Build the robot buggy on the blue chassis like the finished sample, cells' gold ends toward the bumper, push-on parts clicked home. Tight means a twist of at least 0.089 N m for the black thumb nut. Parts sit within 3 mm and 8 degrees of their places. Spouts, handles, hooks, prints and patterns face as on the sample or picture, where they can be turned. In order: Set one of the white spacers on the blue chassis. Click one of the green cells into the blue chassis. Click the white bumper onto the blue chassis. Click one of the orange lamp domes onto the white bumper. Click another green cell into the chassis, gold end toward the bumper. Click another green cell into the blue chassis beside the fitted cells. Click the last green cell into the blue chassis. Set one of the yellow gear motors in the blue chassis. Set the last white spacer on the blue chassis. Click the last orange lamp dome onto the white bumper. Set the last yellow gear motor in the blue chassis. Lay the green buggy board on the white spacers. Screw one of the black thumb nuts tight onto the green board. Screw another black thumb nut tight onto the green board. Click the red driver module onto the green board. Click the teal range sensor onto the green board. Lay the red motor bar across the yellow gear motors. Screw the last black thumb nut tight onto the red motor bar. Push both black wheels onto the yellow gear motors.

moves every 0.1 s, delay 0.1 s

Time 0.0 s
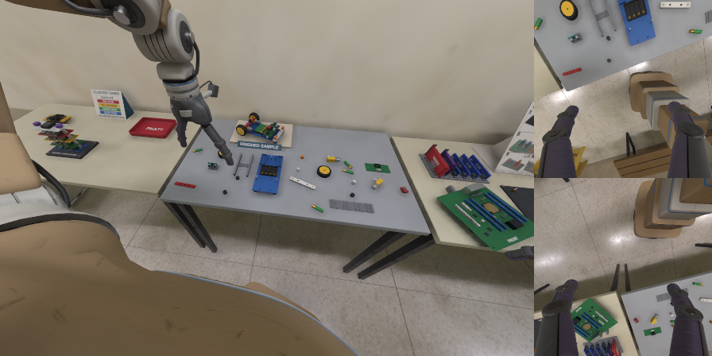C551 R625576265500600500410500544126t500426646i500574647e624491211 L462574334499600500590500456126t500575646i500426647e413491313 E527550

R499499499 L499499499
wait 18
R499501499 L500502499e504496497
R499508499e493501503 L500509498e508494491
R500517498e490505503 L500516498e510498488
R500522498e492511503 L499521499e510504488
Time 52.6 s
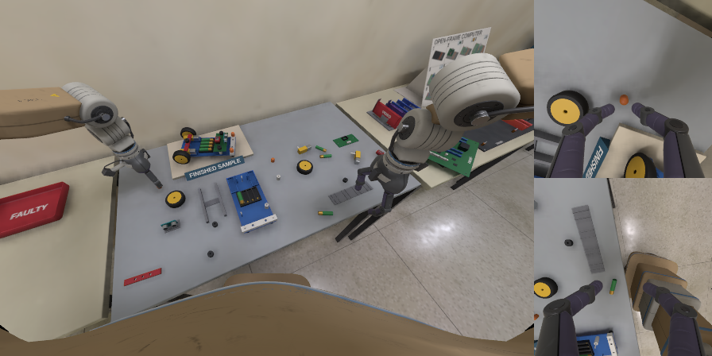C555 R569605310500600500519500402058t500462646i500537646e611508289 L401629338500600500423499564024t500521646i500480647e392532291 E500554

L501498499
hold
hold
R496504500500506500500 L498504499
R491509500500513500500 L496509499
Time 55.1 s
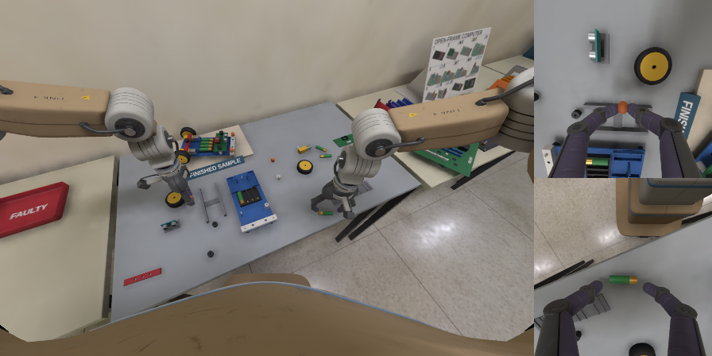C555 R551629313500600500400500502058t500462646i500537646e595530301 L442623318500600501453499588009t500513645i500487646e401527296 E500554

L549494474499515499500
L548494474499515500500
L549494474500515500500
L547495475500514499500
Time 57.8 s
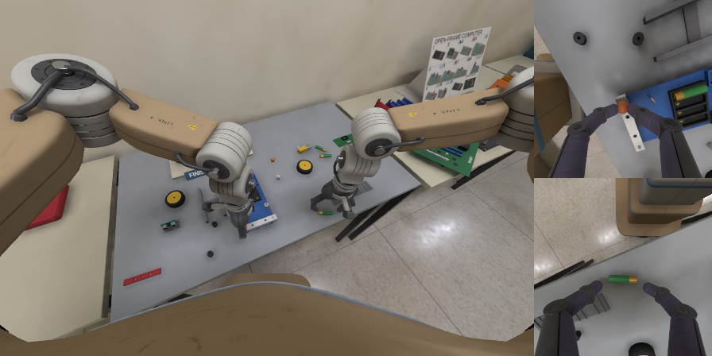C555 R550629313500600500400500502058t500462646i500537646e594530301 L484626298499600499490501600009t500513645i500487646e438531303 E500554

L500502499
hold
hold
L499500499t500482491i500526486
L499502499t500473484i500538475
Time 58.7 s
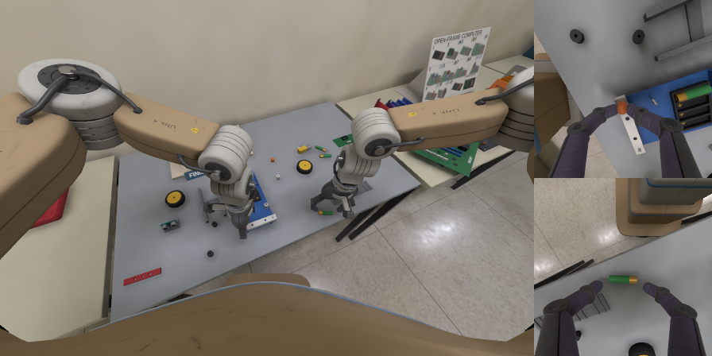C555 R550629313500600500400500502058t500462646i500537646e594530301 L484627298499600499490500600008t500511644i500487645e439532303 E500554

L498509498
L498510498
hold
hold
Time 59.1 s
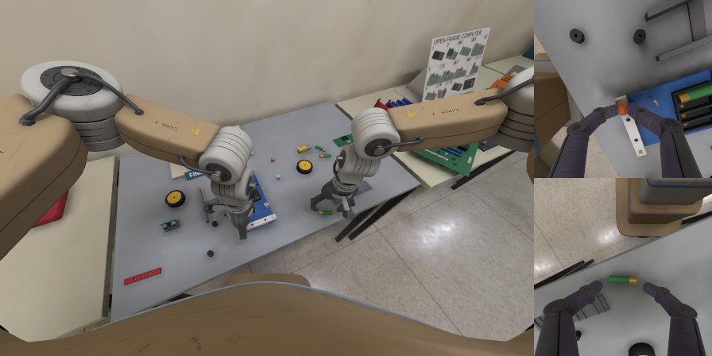C555 R550629313500600500400500502058t500462646i500537646e594531302 L484628298499600499491501600007t500512644i500488643e439533303 E500554

L499504499
L499500499t500478489i500532483
L498500499t500492497i500512496
Lt500501500i500499500
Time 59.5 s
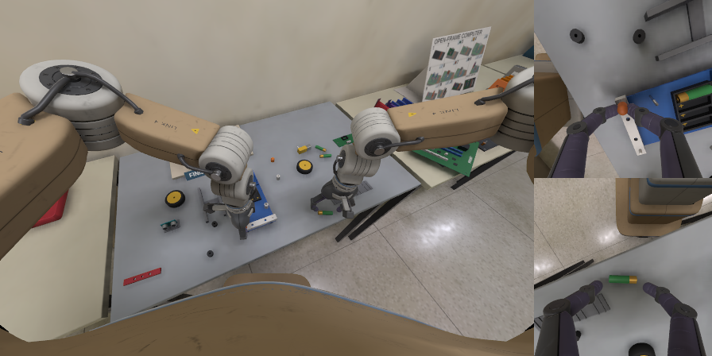C555 R550629313500600500400500502058t500462646i500537646e594530301 L484628298499600499490501600008t500512644i500488644e439533303 E500554

Lt500502500i500498500
hold
hold
hold
Li500501500
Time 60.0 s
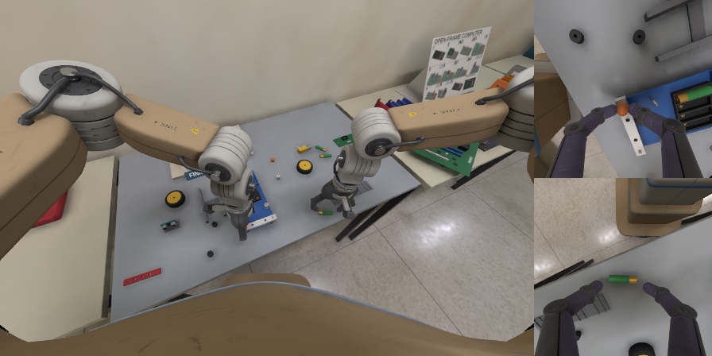C555 R550629313500600500400500502058t500462646i500537646e594530301 L484628298499600499490501600013t500515644i500485644e439533303 E500554

L499499499i500502499
L499498499t500500499
L499496499
L499493499
L499490499
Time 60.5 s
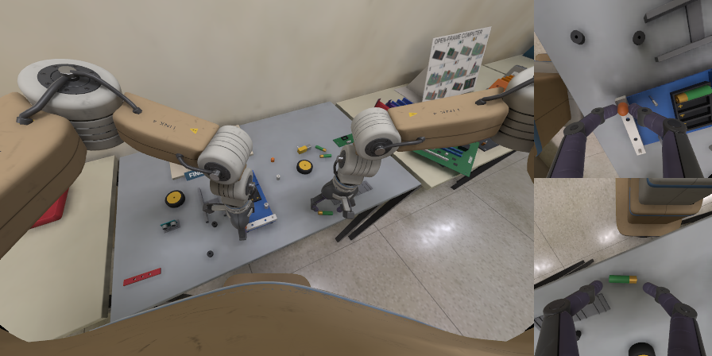C555 R550629313500600500400500502058t500462646i500537646e594530301 L484626298499600499490501600013t500515644i500486644e438532303 E500554

L500489499
L500490499t500499500i500502500
L499489499e499491500
L499489499e499490500
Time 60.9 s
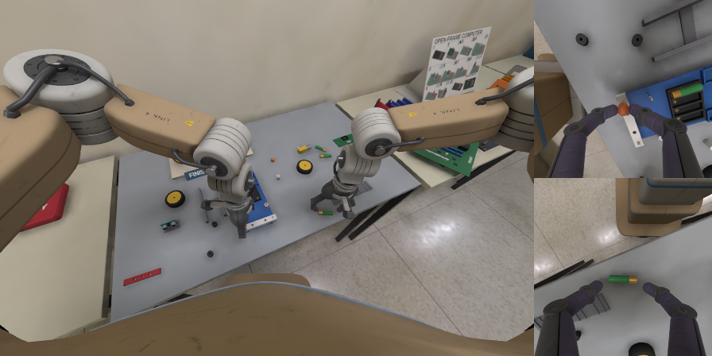C555 R550629313500600500400500502058t500462646i500537646e594530301 L484622298499600499490501600013t500516644i500486644e438529303 E500554

Lt500498500
L499498499
hold
Lt500493498i500512496
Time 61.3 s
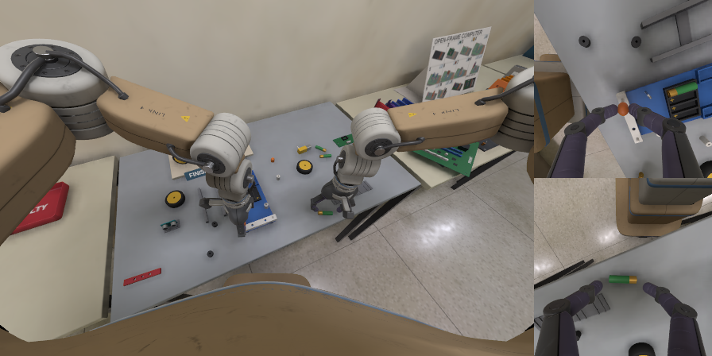C555 R550629313500600500400500502058t500462646i500537646e594530301 L484621298499600499490501600013t500515644i500486644e438527303 E500554

Lt500482492i500528486
L500498498t500473485i500539475
Li500536476
Lt500472484i500537476
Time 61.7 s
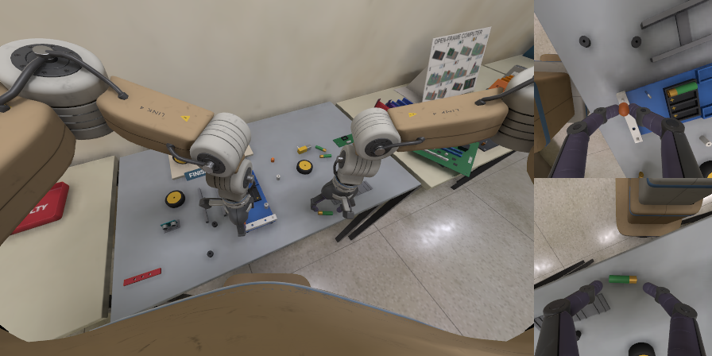C555 R550629313500600500400500502058t500462646i500537646e594530301 L484621298499600499490501600008t500514644i500489643e438527303 E500554

L499499499
hold
hold
L499499499502500501500
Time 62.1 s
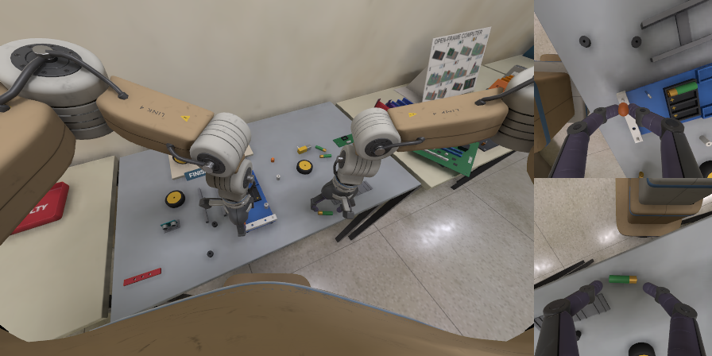C555 R550629313500600500400500502058t500462646i500537646e594530301 L484621298499600499490501600008t500513644i500489644e438527303 E500554

L500500498504501501500e507495499
L500501497504500501500
L500502498503500501500e507496499
L499504499e505497499
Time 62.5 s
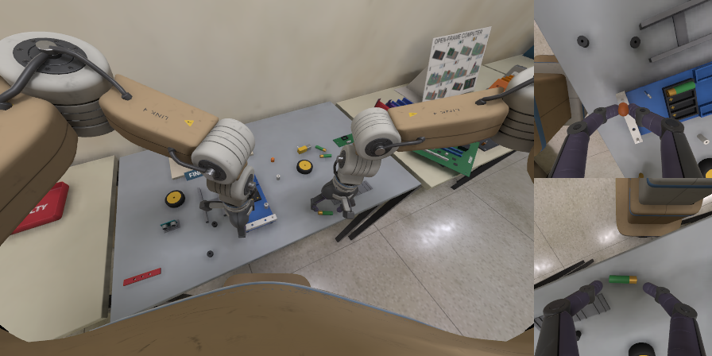C555 R550629313500600500400500502058t500462646i500537646e594530301 L484622298497600504491495599008t500513644i500489644e441525302 E500554

L499504499500500500500
L500504499
L499504499
L499504499
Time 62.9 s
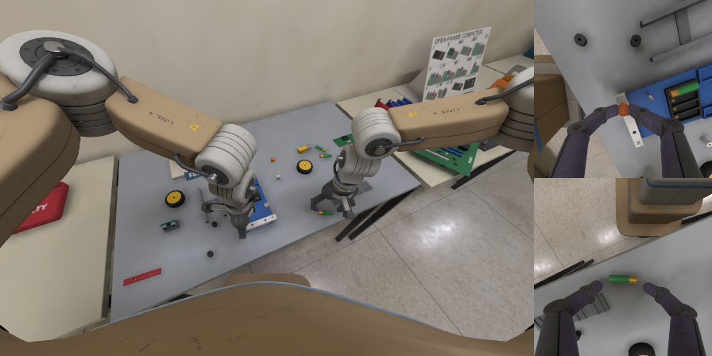C555 R550629313500600500400500502058t500462646i500537646e594530301 L484624298497600504491495599008t500513644i500489644e442525302 E500554

L499503498
L499503498
L499504499
L499504499
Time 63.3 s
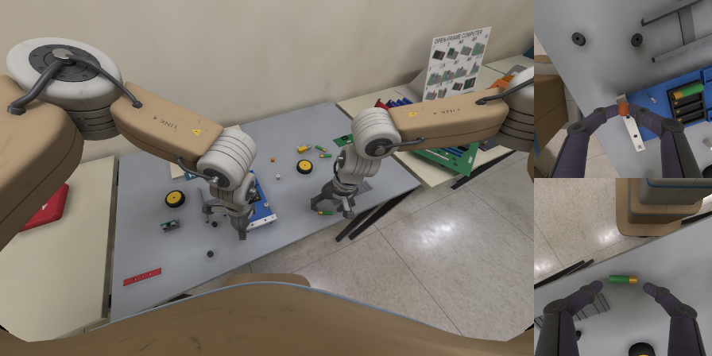C555 R550629313500600500400500502058t500462646i500537646e594530301 L484626298497600504491495599008t500513644i500489644e442527302 E500554

L500504499
L500504499
L499504499
L499499499
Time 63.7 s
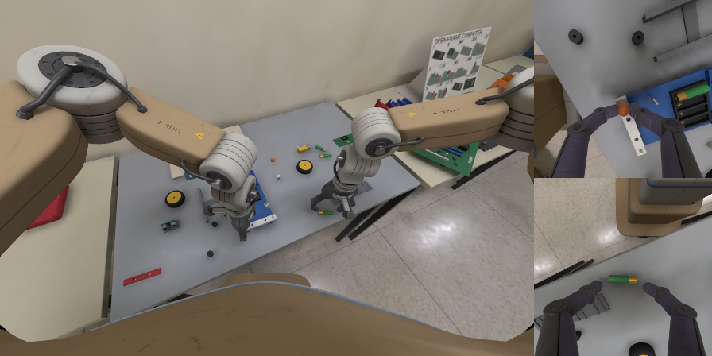C555 R550629313500600500400500502058t500462646i500537646e594530301 L484628298497600504491495599007t500513644i500489644e443529302 E500554

hold
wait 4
Lt500477488i500531482
L499499499t500491496i500513495
Lt500501500i500499500
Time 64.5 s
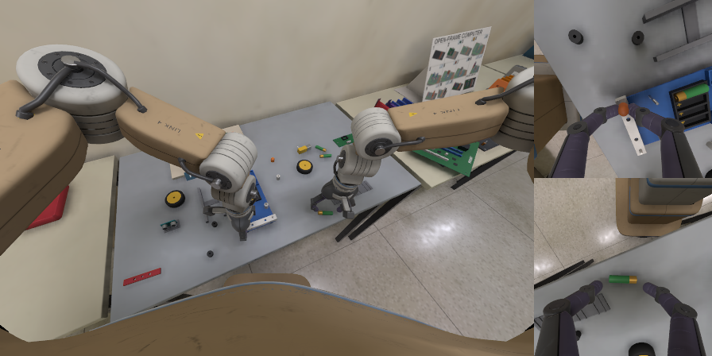C555 R550629313500600500400500502058t500462646i500537646e594530301 L484627298497600504491495599008t500513644i500489644e442529302 E500554

Lt500503500i500497500
Lt500504500i500496500
Li500497500
hold
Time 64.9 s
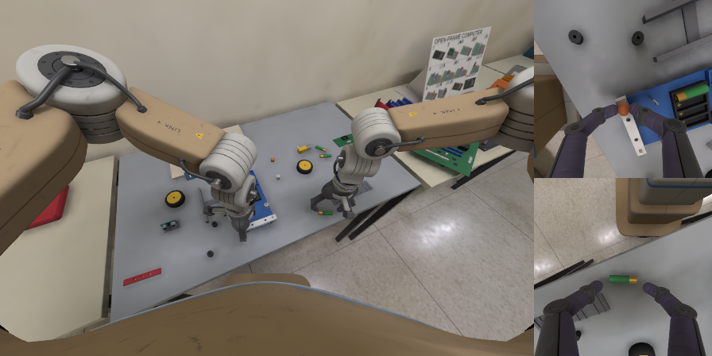C555 R550629313500600500400500502058t500462646i500537646e594530301 L484628298497600504491495599015t500517644i500485644e442529302 E500554

Lt500502500i500496501
Lt500503501i500495502
Lt500503501i500495502
L499498499t500503501i500496501
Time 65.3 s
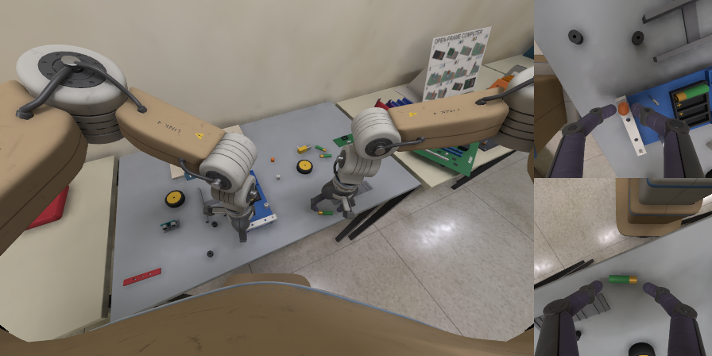C555 R550629313500600500400500502058t500462646i500537646e594530301 L484628298497600504491495599021t500520645i500482645e442529302 E500554

hold
L499498499
L500497499
L500497499
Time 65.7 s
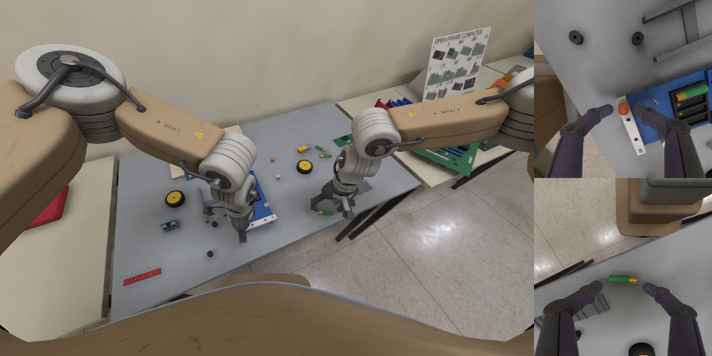C555 R550629313500600500400500502058t500462646i500537646e594530301 L484627298497600504491495599028t500522646i500478646e442529302 E500554

L499497499
L499497499
L499497499
hold
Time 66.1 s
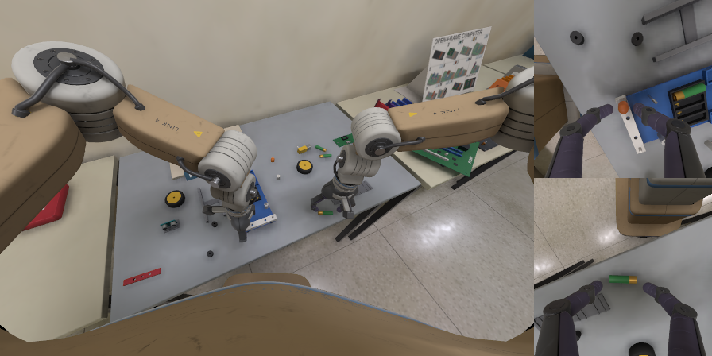C555 R550629313500600500400500502058t500462646i500537646e594530301 L484626298497600504491495599028t500523646i500478646e442528302 E500554

hold
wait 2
L500497499
L499494499
L499491499
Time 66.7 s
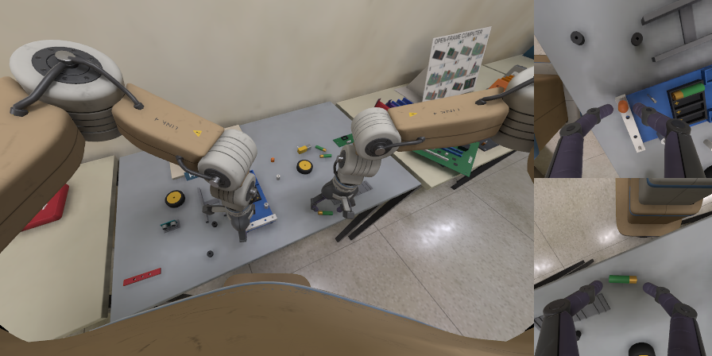C555 R550629313500600500400500502058t500462646i500537646e594530301 L484625298497600504491495599028t500523646i500478646e442527302 E500554

L498489499
L498489499
L499490499
L499490499
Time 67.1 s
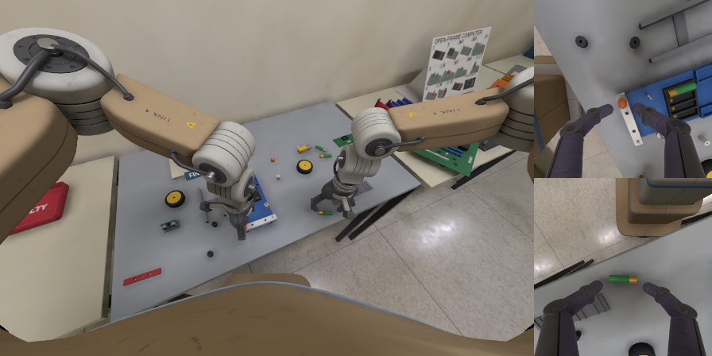C555 R550629313500600500400500502058t500462646i500537646e594530301 L483621298497600504491495599028t500523646i500478646e441525302 E500554

hold
hold
Lt500496500i500504500
L499498499
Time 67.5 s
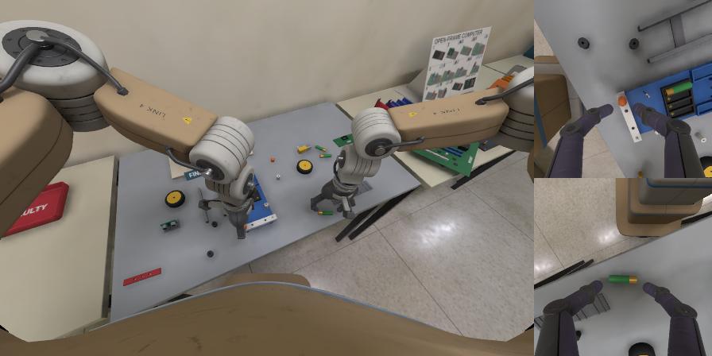C555 R550629313500600500400500502058t500462646i500537646e594530301 L483620298497600504491495599028t500522646i500478646e441523302 E500554

Lt500496500
Lt500496500i500504500
Lt500496500i500504500
Lt500496500i500504500
